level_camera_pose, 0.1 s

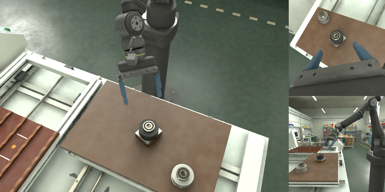R -4 614 444, 18 76 -62, -96 0 -27, 100. Camera 744, 0 81 59, 100 0 0
R499653361518576438404500473100

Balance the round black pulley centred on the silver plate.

done
